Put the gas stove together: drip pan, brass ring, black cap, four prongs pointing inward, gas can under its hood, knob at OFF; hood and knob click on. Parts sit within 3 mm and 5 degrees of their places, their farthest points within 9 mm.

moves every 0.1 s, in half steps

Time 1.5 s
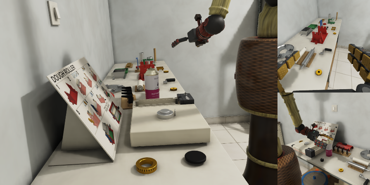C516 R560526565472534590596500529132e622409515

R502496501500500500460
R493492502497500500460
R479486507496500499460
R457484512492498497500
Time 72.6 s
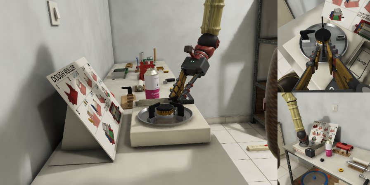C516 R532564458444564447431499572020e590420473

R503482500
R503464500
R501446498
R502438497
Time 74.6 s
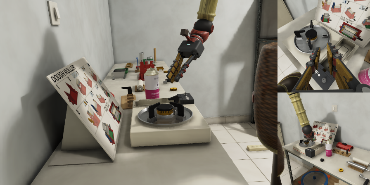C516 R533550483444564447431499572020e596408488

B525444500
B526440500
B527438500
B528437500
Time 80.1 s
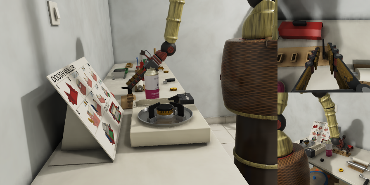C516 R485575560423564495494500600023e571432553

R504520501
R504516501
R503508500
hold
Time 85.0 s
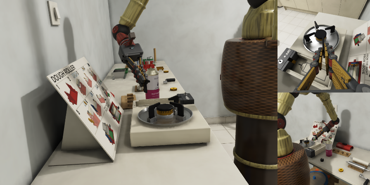C516 R501549472532565431409501459005e551426525

R517504439498462499500
R516508444498464499500
R512520456499468502500
R511528470499472502500
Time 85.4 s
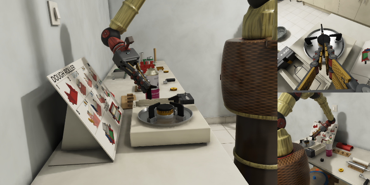C516 R503553461549565442423501436005e546435514

R508528483497482500500
R505526494499490502500
R504514498
hold
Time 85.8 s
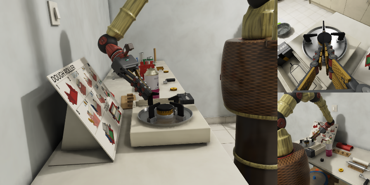C516 R504559459553565445428500431005e543442511

R504496501500500500500
hold
hold
R501498496
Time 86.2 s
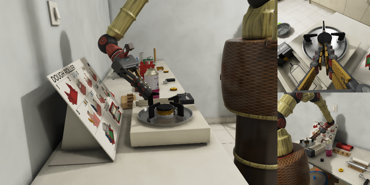C516 R504559459553565445428500431005e543442511

R502500491
R502506494
R503510500
R503512502
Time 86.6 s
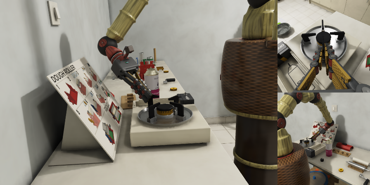C516 R504561457553564445428500431005e543444510

R503512502
R504512501
R503512500
R503506500
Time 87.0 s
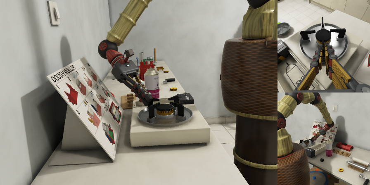C516 R504564457553564445428500431005e542446510

hold
hold
R504502501500500500514
hold
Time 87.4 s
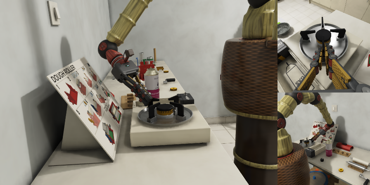C516 R504564457553564445428500431005e542447510

hold
hold
hold
R504498501
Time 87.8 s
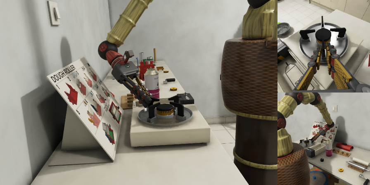C516 R504565457553564445428500431018e542447510

hold
hold
hold
hold
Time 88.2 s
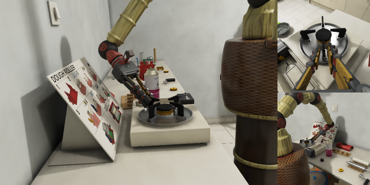C516 R504565458553564445428500431020e542447510

hold
hold
R503478500
R502458501
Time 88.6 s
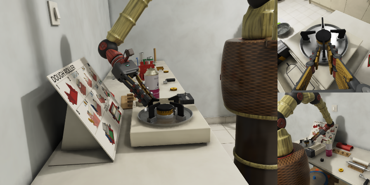C516 R504562457553564445428500431020e542446510

R502440504500502500500
R504432511498506499500
R502424524494514495500
R500424543489522491540
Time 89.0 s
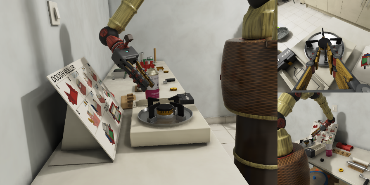C516 R504548461550562439423500437020e546435513

R500440568485528491540
R501460587483530492540
R502478598482532491540
R500488604481532492540
